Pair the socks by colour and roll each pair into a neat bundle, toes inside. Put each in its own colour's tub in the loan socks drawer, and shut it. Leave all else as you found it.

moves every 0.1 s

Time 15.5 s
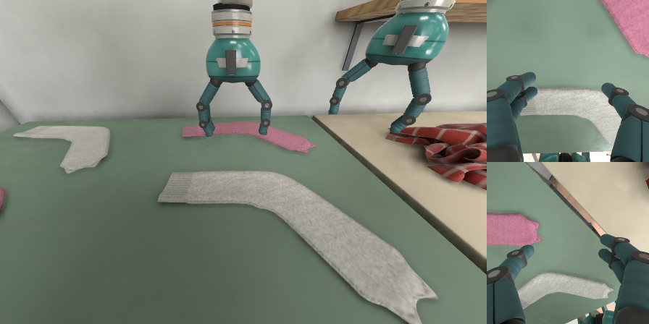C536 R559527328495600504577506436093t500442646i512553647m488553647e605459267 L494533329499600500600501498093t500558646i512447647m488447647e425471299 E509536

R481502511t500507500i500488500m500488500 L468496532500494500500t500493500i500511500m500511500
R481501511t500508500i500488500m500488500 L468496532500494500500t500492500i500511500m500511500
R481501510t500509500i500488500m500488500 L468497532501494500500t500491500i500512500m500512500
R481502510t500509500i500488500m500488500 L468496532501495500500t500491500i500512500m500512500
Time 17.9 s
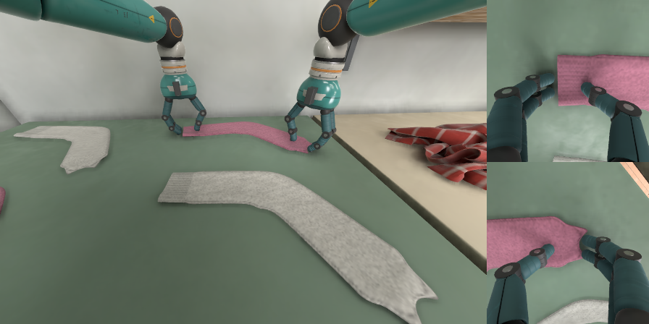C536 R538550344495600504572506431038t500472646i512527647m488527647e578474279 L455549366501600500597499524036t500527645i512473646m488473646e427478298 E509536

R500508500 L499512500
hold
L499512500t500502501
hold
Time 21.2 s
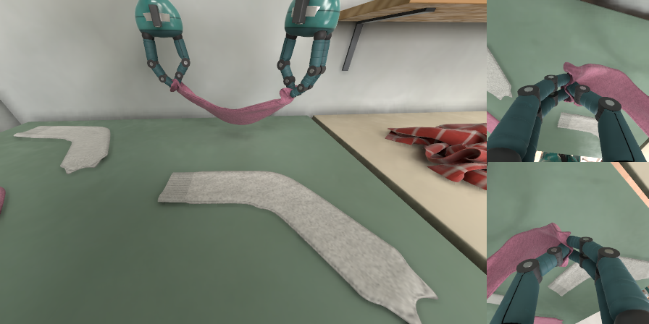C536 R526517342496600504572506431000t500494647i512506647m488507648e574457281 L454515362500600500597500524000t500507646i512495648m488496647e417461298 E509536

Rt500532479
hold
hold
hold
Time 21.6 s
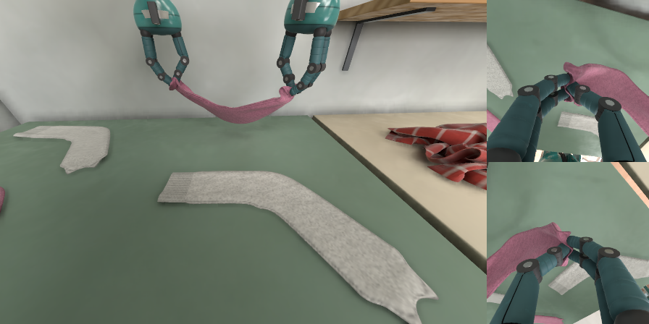C536 R526516342496600504572506431000t500494647i512506647m488507648e574456281 L454515362500600500597500524000t500507646i512495648m488496647e417461298 E509536

B499501501
B495505504
B488512510
L498500498 B480519517
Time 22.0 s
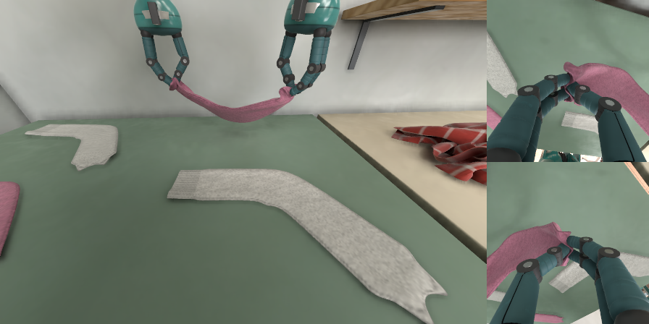C536 R526517343495600504572506431000t500494647i512506647m488507648e575456281 L454515362500600500597500524000t500507646i512495648m488496647e418461298 E508536

B473525522
B468529525
B466531527
B466531528
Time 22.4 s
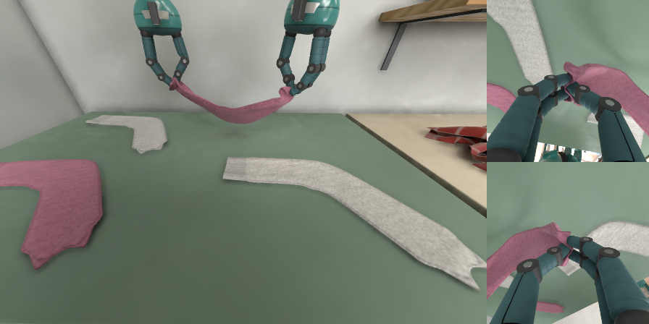C536 R525516342496600504572506431000t500494647i512506647m488507648e577456282 L454515362500600500597500524000t500507646i512495648m488496647e420461300 E509536

B468529527
B471527524
B477522519
B483516514
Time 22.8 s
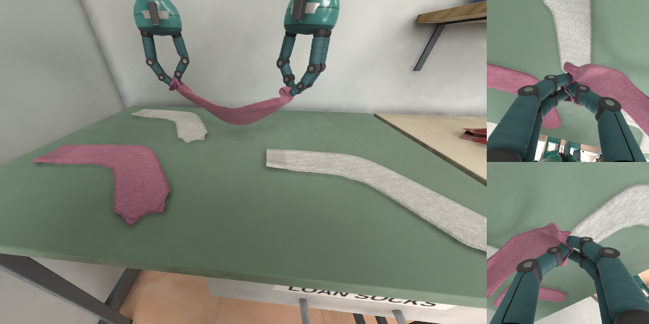C535 R526516343496600504572506431000t500494647i512506647m488507648e576456282 L454515362500600500597500524000t500507646i512495648m488496647e419461299 E509536

B491508508
hold
hold
hold
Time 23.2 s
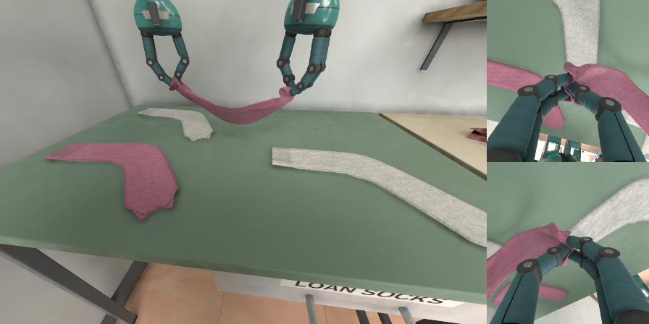C536 R526517343496600504572506430000t500494647i512506647m488507648e573456281 L454515362500600500597500524000t500507646i512495648m488496647e416461297 E509536

hold
hold
hold
hold
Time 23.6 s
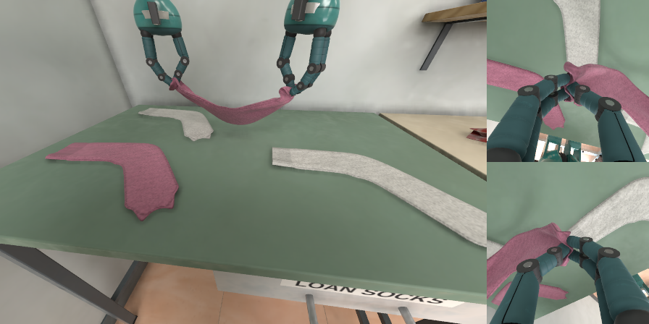C536 R526516343496600504572506431000t500494647i512506647m488507648e574456281 L454515362500600500597500524000t500507646i512495648m488496647e417461298 E509536

hold
hold
R488500494502501499500 L489500497502502499500
R476501487504503498500 L477500495504503498500
R464501481505504496500 L466501492506504497500
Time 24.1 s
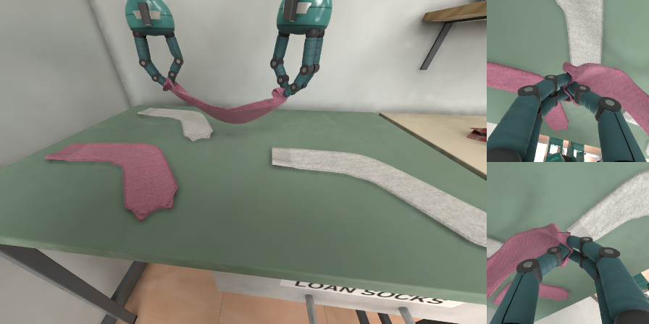C536 R520517340497600507570507429000t500494647i512506647m488507648e573456281 L449515361501600503598498521000t500507646i512495648m488496647e410461295 E509536

R457501478506504495500 L460502490508506497500
R454502476507505496500 L457502490508507497500
R456502476507505496500 L458501490508506496500
R456502476507505496500 L459501490508506496500
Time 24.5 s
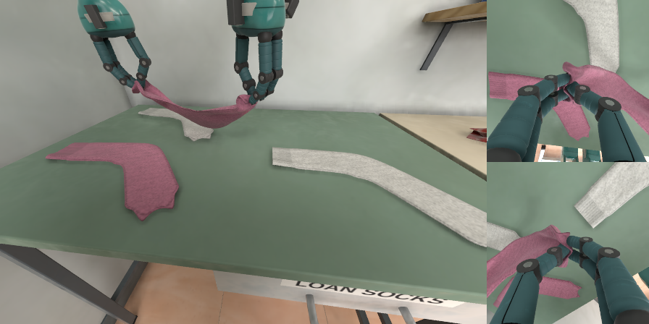C536 R502517330504598517566510425000t500494647i512506647m488507648e563453283 L431516356507599515599491512000t500507646i512495648m488496647e390461284 E509536

R455502476507505496500 L458502490508506497500
R455502476506505496500 L457502490507506497500
R454502476506505496500 L457502490507506497500
R455502476507505496500 L458502490508506496500
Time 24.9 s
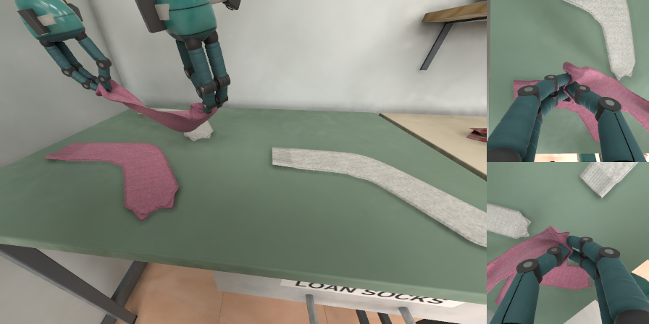C536 R482518319512596526561514422000t500494647i512506647m488507648e545451282 L413516352513596525599486501000t500507646i512495648m488496647e375459270 E509536

R457504478507505496500 L460504491508506497500
R465512482506504496500 L467512493507505498500
R476521488504503498500 L477521495504504498500
R488527494 L488527497
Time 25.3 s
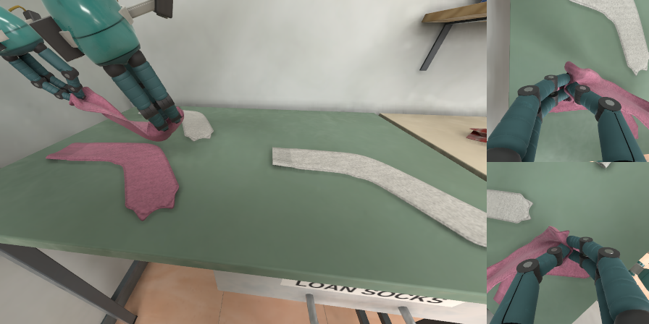C536 R467523312519592534557518419000t500494647i512506647m488507648e528454278 L399522349519592533598483492000t500507646i512495648m488496647e368458259 E509536

R495529496498500501500 L495528497499500501500
R498528495497500502500 L497528495498500502500
R497525493497500502500 L496525493497500502500
R495522491494500503500 L495523490494500504500
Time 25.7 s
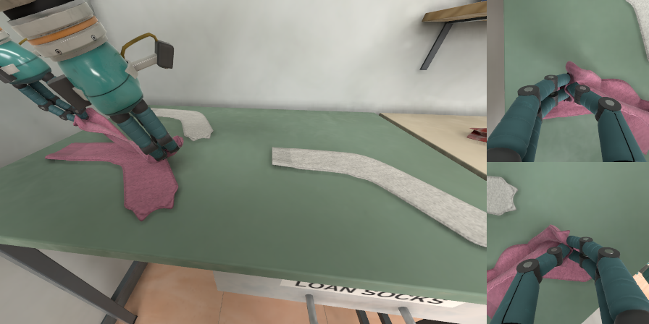C536 R465535309517594530556516419000t500494647i512506647m488507648e526461278 L397533347518594530598484492000t500507646i512495648m488496647e367462259 E509536

R494520490492500505500 L495520489492500505500
R494518489491500506500 L494518489491500505500
R494516488490500506500 L493516489490500506500
R493514488489500507500 L493514488488500507500
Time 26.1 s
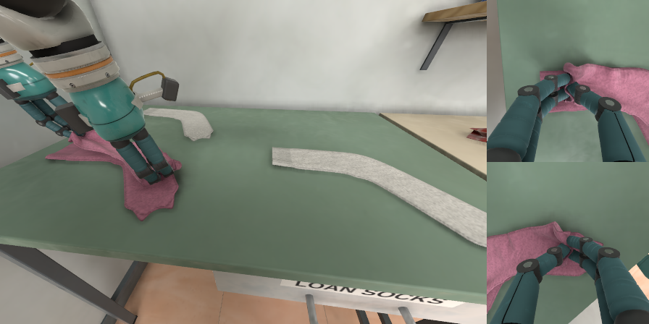C536 R462544304510598517555509417000t500494647i512506647m488507648e527468278 L394542342510598518599491493000t500507646i512495648m488496647e369465262 E509536

R493511489488499507500 L494511489488500507500
R494509491489500506500 L495509490489500507500
R496507493491500505500 L496507493491500506500
R498504496495500503500 L497504496495500503500
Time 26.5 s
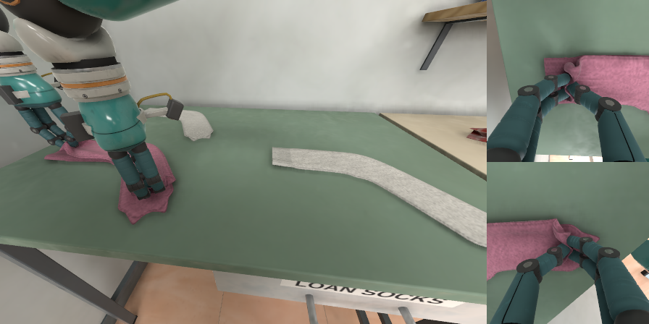C536 R459548299501600502555501416000t500494647i512506647m488507648e529473278 L391546337500600501600500494000t500507646i512495648m488496647e373468267 E509536

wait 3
R500500500
Rt500527482i500480488m500478487 L500500500t500474483i500522487m500519488
R501500499t500509492i500495495m500494494 L499500500t500491493i500505495m500503496
R501500498t500486498i500514499m500513498 L498500500t500513499i500485499m500484500
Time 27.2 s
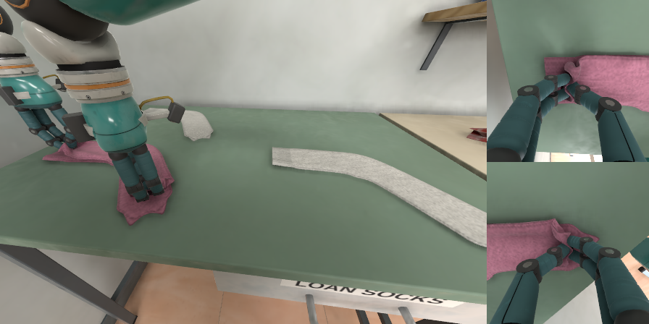C536 R459548299500600500555500416000t500495646i512507647m488507647e529474278 L391546337500600500600500494000t500507646i512495647m488496646e373468267 E509536

R501500498t500477499i500520500m500520499 L497500500t500521500i500480499m500478500
R501500497t500475501i500523501m500523501 L497500500t500524501i500476500m500475501e500496500
R502499497t500485501i500514501m500515501 L497499500t500515500i500485500m500485500
R502497497t500495500i500505500m500505500 L497496500t500505500i500493500m500494500
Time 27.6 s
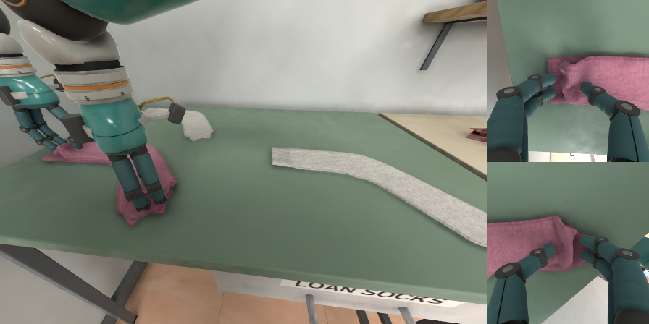C536 R460548298500600500555500416038t500472645i512527646m488527646e530473279 L389546337500600500600500494038t500529645i512474646m488473646e373467267 E509536

R502494497 L497494500i500499500
R501489498t500501500m500499500 L498490500t500499500
R501484499 L498484500t500499500
R500478500 L499477501
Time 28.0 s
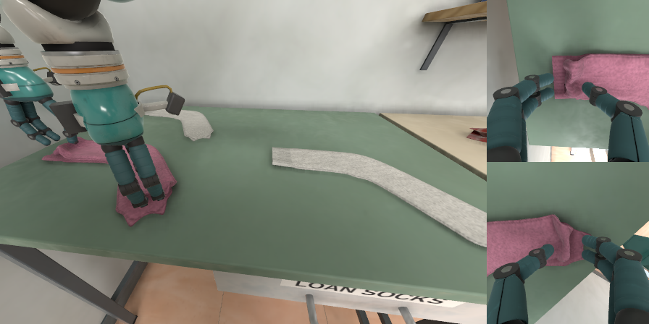C536 R460543297500600500555500416039t500472645i512527646m488527646e532471279 L388541336500600500600500494039t500529645i512472646m488472646e372465266 E509536

R500472501 L500471502
R501469507500499500500 L500470506500499500500
R502471517501498501500 L500472514500498500500
R503479527501497501500 L500480522499498500500
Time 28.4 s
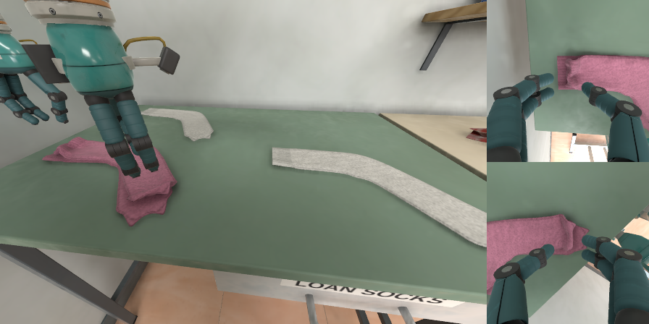C536 R461532299500600501555501417038t500472645i512527646m488527646e533464280 L388530339500600501600500495039t500528645i512473646m488472646e373461268 E509536

R504489537502496502500 L499488530499497500500
R504495539503496502500 L499495531500496500500
R504498533503497502500 L499498526500497501500
R502498521502498501500 L499499517
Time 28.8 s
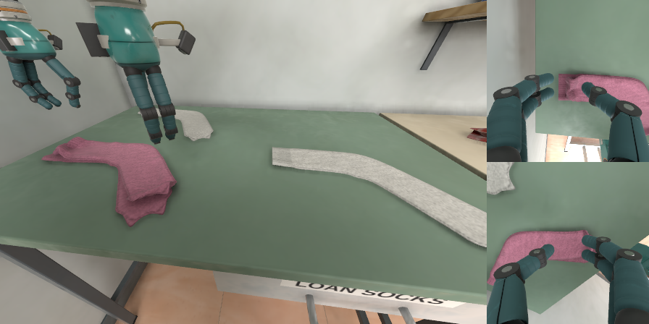C536 R462527316496600504560505420038t500472645i512527646m488527646e531463280 L388525352500600500600500500039t500528645i512473646m488472646e382463278 E509536

R501499509 L499499507
L499500502501499500500
L500500500
L500500500500500500500
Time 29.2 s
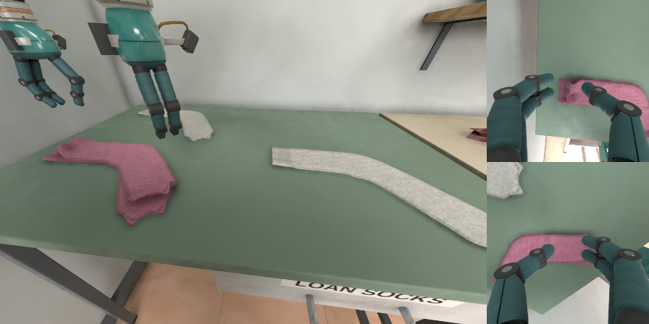C536 R462527318496600505561506421038t500472645i512527646m488527646e530463279 L388525354500600500600500501039t500528645i512473646m488472646e384464280 E509536

L500500500
hold
B501501498
B504506494
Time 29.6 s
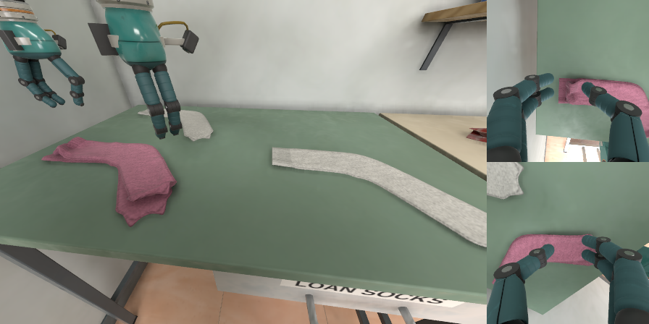C536 R462527318496600505561506421038t500472645i512527646m488527646e530463279 L388525354500600500600500501039t500528645i512473646m488472646e384464280 E509536

B508512487
B512519480
B516524474
B519529469
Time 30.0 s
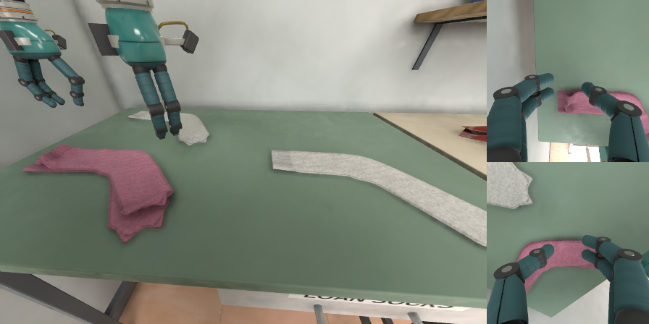C536 R463527318496600505561506421038t500472645i512527646m488527646e530463280 L388525354500600500600500501039t500528645i512473646m488472646e384464280 E509536

B521531466
B522533464
B522533464
B521532465
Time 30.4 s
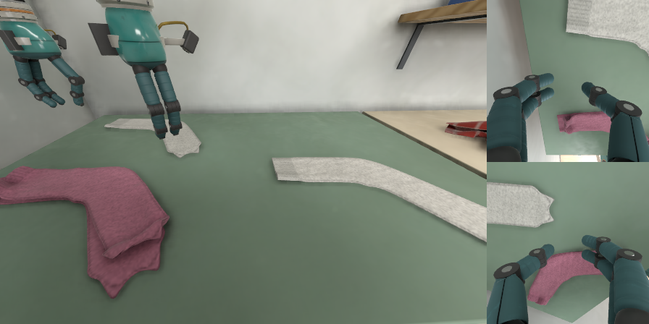C536 R463527318496600505561506421038t500472645i512527646m488527646e530463279 L388525354500600500600500501039t500528645i512473646m488472646e384464280 E509536

B520530467
B518527471
B515522476
B511517481
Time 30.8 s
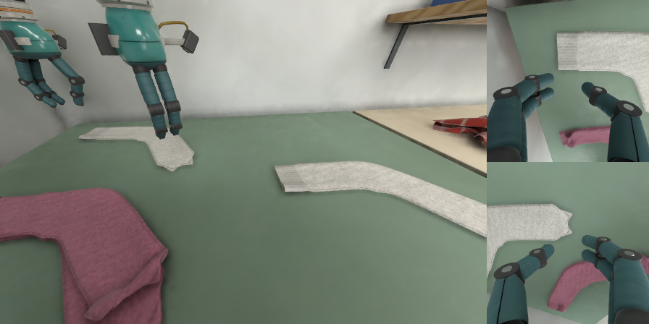C536 R463527318496600505561506421038t500472645i512527646m488527646e530463280 L388525354500600500600500501039t500528645i512473646m488472646e384464281 E509536

B507511488
B503504495
hold
hold
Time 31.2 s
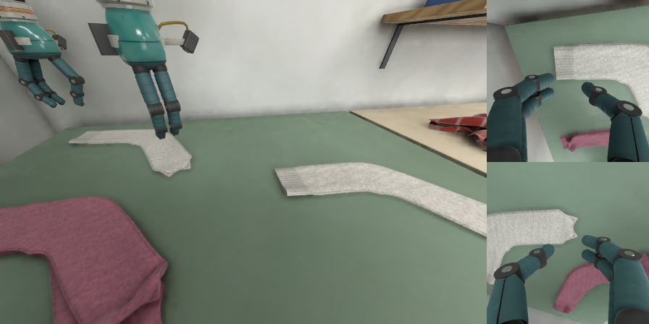C536 R463527318496600505561506421038t500472645i512527646m488527646e530463279 L388525354500600500600500501039t500528645i512473646m488472646e384464280 E509536

hold
hold
hold
hold
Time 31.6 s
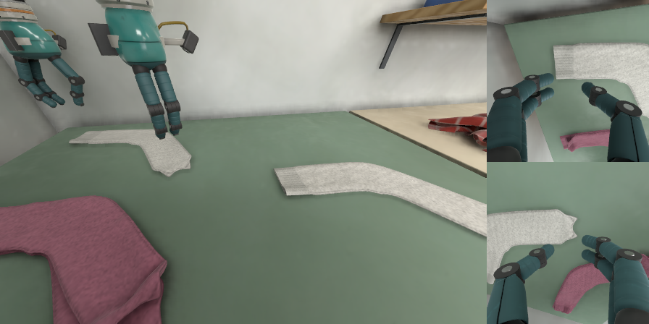C536 R463527318496600505561506421038t500472645i512527646m488527646e530463279 L388525354500600500600500501039t500528645i512473646m488472646e384464280 E509536

hold
R500509501 L498509501500499500500
R499519503501501501500 L496520502500498500500
R498528504 L494529503500497500500
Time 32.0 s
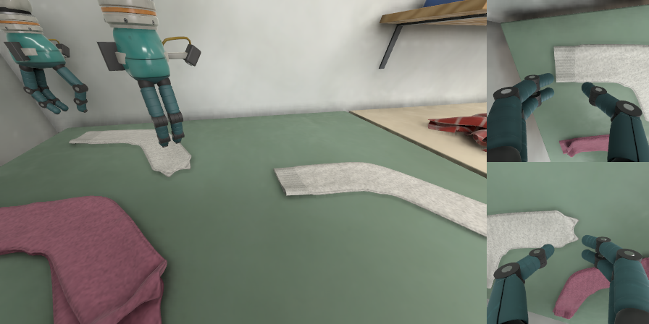C536 R462532319496600506560507420038t500472645i512527646m488527646e530465279 L386531355500600500600500503039t500528645i512473646m488472646e385466280 E509536

R498531505502501501500 L493532504500496500500
R498533504502501501500 L494533503500497500500
R498529504502501501500 L495530502500497500500
R499522503501501501500 L497522502
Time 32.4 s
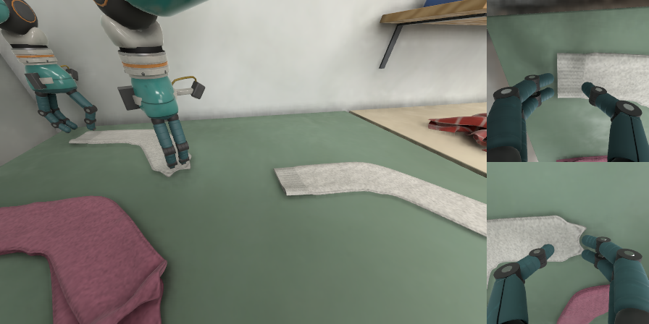C536 R461546321494600508559510420038t500472645i512527646m488527646e527473278 L384544356500600500600500508039t500528645i512473646m488472646e388473283 E509536

R500515500 L499516501
R500510500 L500511500
R500508500 L500508499
R500505500 L500504500
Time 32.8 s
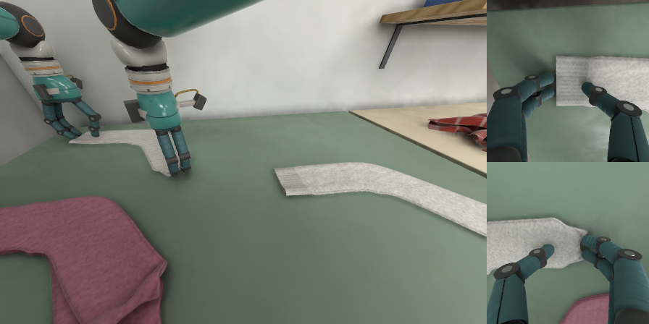C536 R461549321494600508559510420038t500472645i512527646m488527646e526476277 L384548356500600500600500508039t500528645i512473646m488472646e390476283 E509536

hold
hold
R499503501t500504501i500497501m500497501 L501501501t500496500i500504500m500504500
R498503503i500496501m500496501 L502501501
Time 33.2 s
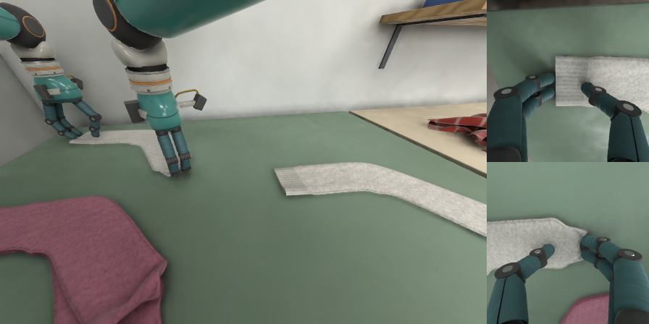C536 R461549321494600508559509419036t500473646i512526646m488526646e526476277 L384548356501600500600499508036t500527645i512474646m488474646e390476284 E509536

R498504504t500505500 L503502501t500496500i500504500m500504500
R498504504t500506499i500495500m500495500 L503502501t500496500i500504500m500504500
R498504504t500506499i500495500m500495500 L503501501t500496500i500504500m500504500
R497503504t500505500 L503501501t500496500i500504500m500504500
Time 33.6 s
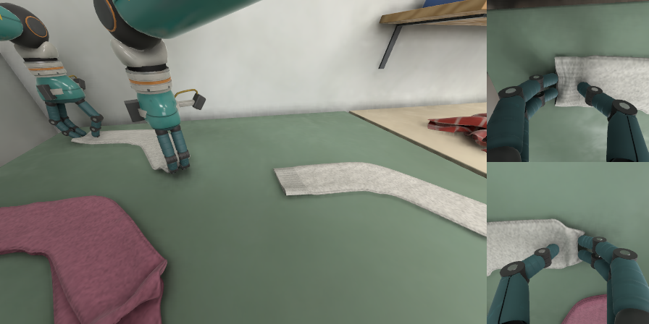C536 R461550322494600507559509419026t500479645i512522646m488522646e524476276 L386549356501600500600499508027t500522645i512478646m488478646e390476284 E509536

R497503504t500504500i500496500m500496500 L503501501t500496500i500504500m500504500
R497503504t500504500i500496500m500496500 L503501501i500504500m500504500
R497503504t500505500 L503501501t500497501i500504500m500504500
R497503504i500497501m500497501 L503501501t500497501i500504500m500504500
